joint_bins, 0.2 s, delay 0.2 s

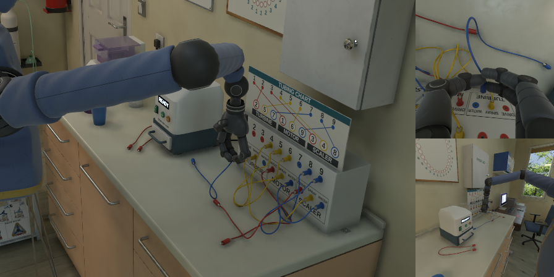R joints 117 36 -119 105 -71 15 50, 778 -210 1022, 4 2 -100, -27 96 1, 0, tips 0 -12 159, 15 3 160, -15 13 161. Torso joints 686. Base. Camera 79 -1747 1909, 33 84 -44, 94 -34 5

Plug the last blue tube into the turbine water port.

124 124 128 119 129 129 125 0 128 128 128 128 128 128 128 128 128 128 128 128 128
